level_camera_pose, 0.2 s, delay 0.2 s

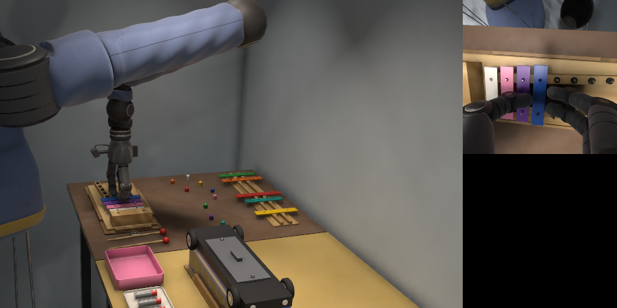R -285 686 1659, 2 100 -7, -37 7 93, 22, tips 0 -24 159, 15 21 161, -15 21 161. Base. Camera 719, 2 31 95, 100 -6 0
R429671665502600493463507593022t500500500i500500500m500500500 B500500500

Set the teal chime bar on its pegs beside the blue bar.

R440664667502600494463506593026i500502500m500502499
